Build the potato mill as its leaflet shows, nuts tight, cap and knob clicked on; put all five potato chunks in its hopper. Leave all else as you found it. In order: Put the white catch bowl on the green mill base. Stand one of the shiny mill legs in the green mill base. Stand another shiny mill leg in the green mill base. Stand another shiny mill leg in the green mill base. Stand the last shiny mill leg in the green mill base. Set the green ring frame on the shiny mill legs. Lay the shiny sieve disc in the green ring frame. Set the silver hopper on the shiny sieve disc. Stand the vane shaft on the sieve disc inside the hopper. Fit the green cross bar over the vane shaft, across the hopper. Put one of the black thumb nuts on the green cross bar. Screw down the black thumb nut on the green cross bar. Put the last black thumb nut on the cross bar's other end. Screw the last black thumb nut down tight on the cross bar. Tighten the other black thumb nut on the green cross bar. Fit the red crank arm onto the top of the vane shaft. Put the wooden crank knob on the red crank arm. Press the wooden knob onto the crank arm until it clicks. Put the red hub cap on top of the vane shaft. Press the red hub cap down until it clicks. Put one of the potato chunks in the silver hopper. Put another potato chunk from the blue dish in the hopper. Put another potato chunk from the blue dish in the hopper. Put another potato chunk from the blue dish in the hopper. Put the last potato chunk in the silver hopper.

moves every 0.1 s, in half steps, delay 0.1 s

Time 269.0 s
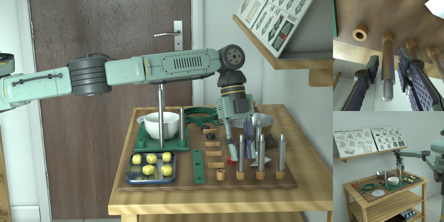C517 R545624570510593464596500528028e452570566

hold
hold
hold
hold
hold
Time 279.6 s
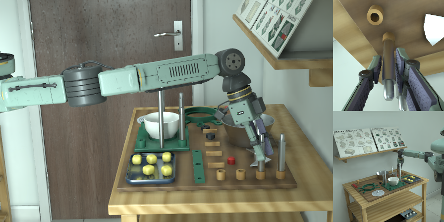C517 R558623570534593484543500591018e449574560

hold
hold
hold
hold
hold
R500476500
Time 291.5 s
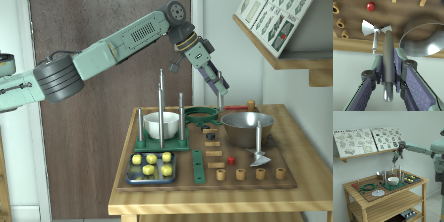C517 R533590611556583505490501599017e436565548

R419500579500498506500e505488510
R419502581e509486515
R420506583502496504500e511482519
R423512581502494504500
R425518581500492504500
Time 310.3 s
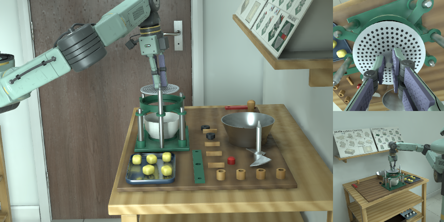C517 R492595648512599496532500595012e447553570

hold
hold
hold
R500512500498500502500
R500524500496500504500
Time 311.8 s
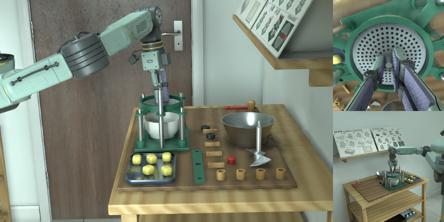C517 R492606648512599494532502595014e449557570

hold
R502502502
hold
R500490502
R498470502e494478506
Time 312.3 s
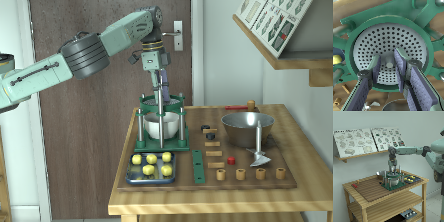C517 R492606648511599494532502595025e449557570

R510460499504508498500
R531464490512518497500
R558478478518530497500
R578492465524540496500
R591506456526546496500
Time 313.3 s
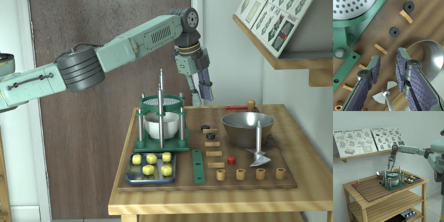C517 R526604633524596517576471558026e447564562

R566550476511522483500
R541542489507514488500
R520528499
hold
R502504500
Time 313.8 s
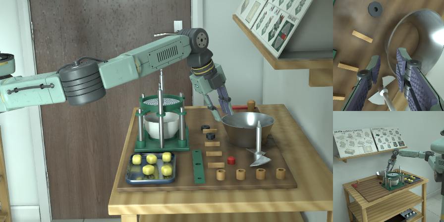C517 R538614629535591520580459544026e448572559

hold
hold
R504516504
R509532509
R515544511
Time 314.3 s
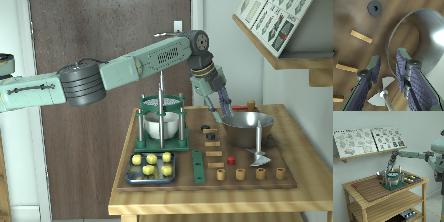C517 R539616629536591519580459544026e448572559

R515544511
R513536509
R510528507
R506516502
hold
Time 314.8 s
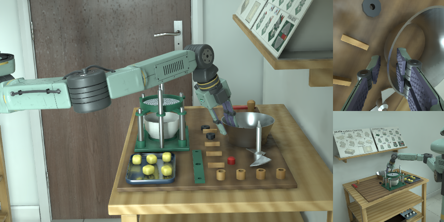C517 R542626631536591520580459544026e451577562

hold
R500498502500500500474
hold
R500500500
hold
hold
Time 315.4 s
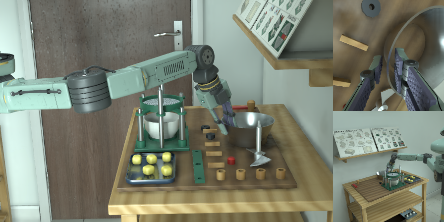C517 R542626631536591520580459544016e451578562

hold
hold
hold
hold
hold
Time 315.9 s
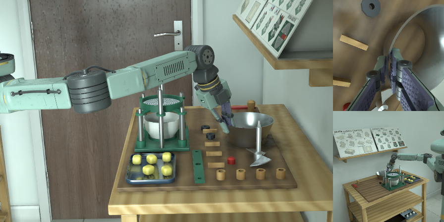C517 R542626631536591520580459544006e451578562

R496476502
R488450503500500498500
R470426506
R447416509500502494500
R433412512501502492500
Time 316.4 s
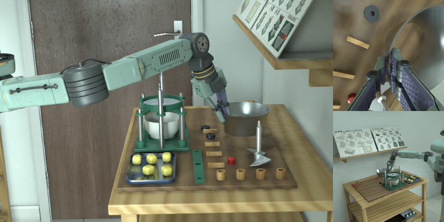C517 R536613632537591519580458544006e448570560

R427410513500502494500
R423418515502502496500
R417428515502504500500
R409438514e467466482
R399444514500504506500e477490480
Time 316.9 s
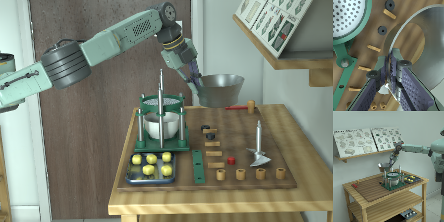C517 R517594636540590518579456542006e440560555

R395452513501504508500e481496483
R393460513501504508500e475486484
R391472513500504506500e481494485
R393484511500506502500e489510483
R407496510502506500500e489510483
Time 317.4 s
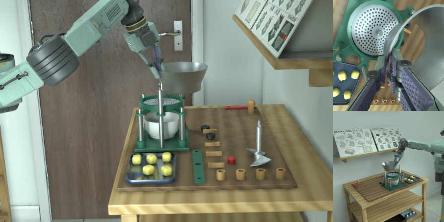C517 R489584639537592517583460539006e433556550

R425506507502504500500
R456520505500502500500
R480528503
R496520500
hold
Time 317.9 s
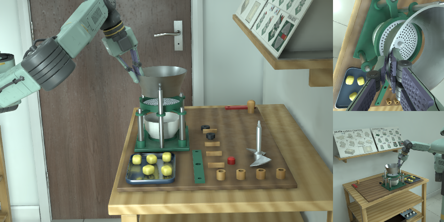C517 R476588641537591515584460536006e431557547

hold
hold
R500512500502500498500
R500524500
R502526500
R500522502
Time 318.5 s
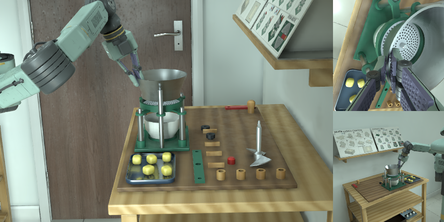C517 R476591640538591516584459536006e431560546

R500520502
R500518500
R500510498
hold
hold
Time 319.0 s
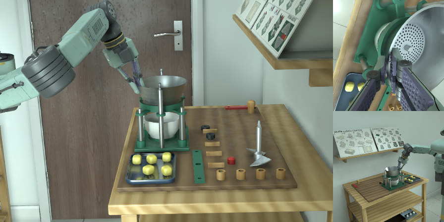C517 R476595641538591516584459536006e431562545

R500504500500500500516
hold
hold
hold
hold
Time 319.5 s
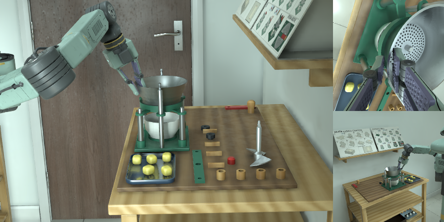C517 R476596641538591517584458536017e431562545

hold
R494488498
R486468495
R485458487500500500508
R489464477
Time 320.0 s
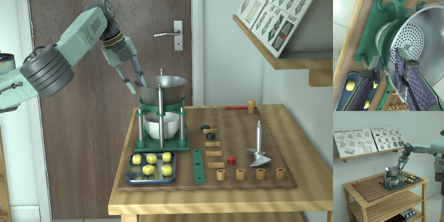C517 R474593640538591517584458536022e430561545

R499478458
R508492432500500498500
R522502413498498498500
R534508404496494498500
R552514411490486499500
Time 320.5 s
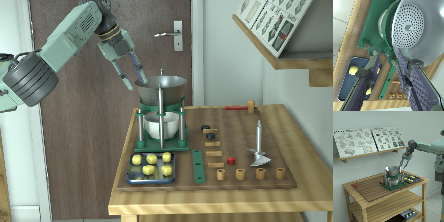C517 R475588626539590517583457536030e421565537

R571518424482474501500
R588520448474462504500
R596524468470454504500
R601526480468452504500
R605526485470454502500
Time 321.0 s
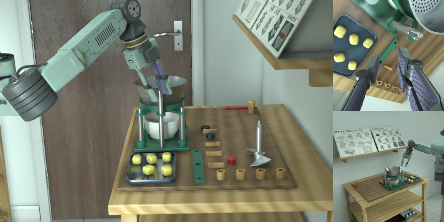C517 R495593609533594511570468564030e424572536

R607526487472456500500
R605528489474460498500
R607528489476464496500
R605530489480470493500
R605530491483472491500
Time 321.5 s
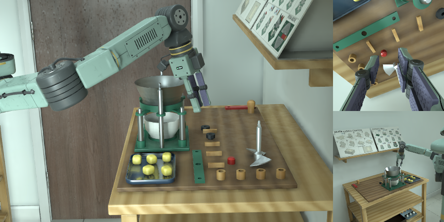C517 R522600605529596500540488591030e439570549

R605530491485476491500
R603532493487478491500
R595532494489480491500
R576530495493484492500
R548528497494492494500
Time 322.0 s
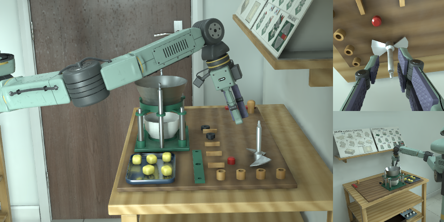C517 R549609601534594495518498598030e451573563

R524520500
R510508503
hold
hold
R500500502
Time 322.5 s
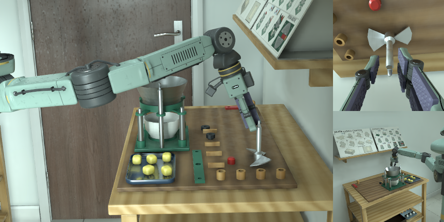C517 R556613601537593494515500599030e453575566

hold
hold
R500500502
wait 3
R508520499500496500500
R516540497500494500500e508530505
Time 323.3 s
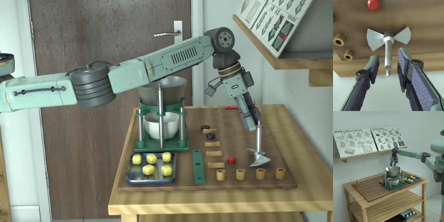C517 R556613601537593494515500599030e453575566

R522552497
R522548499
R516540497
R512534497
R508520499
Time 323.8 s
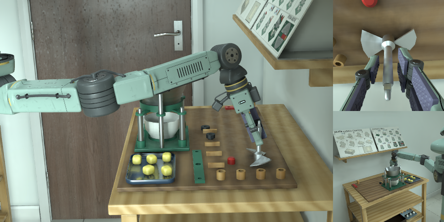C517 R560625601537593495512500599030e455582568

hold
hold
R500498500502500500470
hold
R500500500
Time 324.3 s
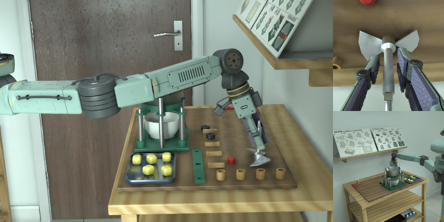C517 R561627600537593496512500599026e456583569

hold
hold
hold
hold
hold
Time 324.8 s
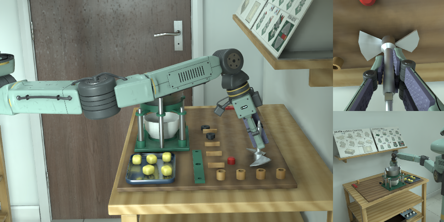C517 R561627600537593496512499599013e456583569

R500476500
R498452504
R483434515
R466432526
R450428537
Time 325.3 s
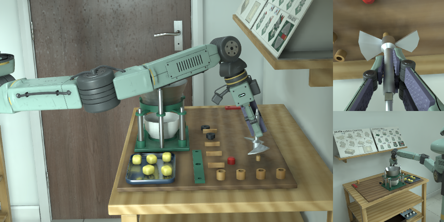C517 R559617602537593496512499599013e456579569

R439424548
R435422552
R435424552
R433424552
R429428552500500502500
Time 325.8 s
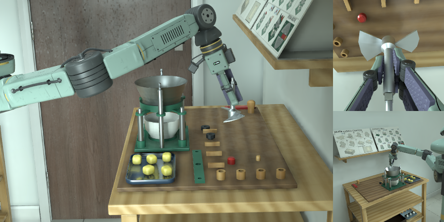C517 R543597615538593496512500599013e451568566

R424432553e490464503
R422436553e490468503
R418440553
R416442553
R414450553
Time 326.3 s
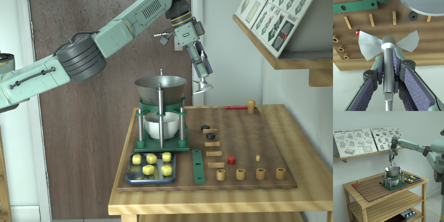C517 R522580629538593496512500599013e447558566

R414464555
R412494558
R416524559
R426544553
R443550542
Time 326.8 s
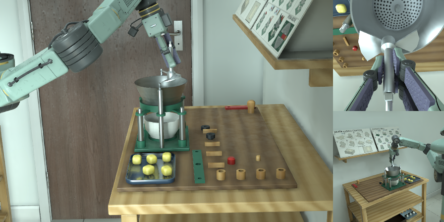C517 R500578644538593495512500599013e445552567

R466550526
R485542513
R496522504500500500500
R498508500
hold
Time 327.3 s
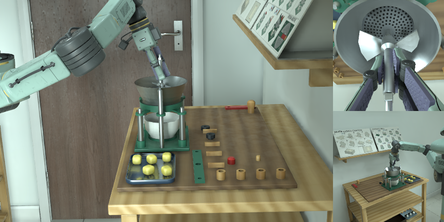C517 R493588648537593495512500599013e446554567

hold
hold
R500514500
R500528500502498498500e505522490
R502532500
R500526500
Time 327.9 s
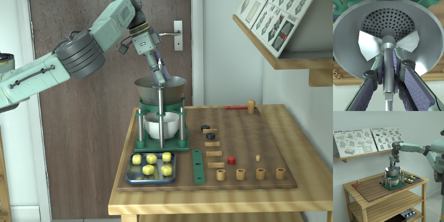C517 R493591648538592496511499599013e447556566

R500526498
R500528500
R500518500
hold
R500502500500500500500
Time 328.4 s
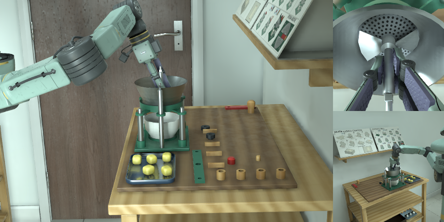C517 R494597648539592496512499599013e447560565

hold
R500504500500500500513
hold
R500502500
hold
R498496500
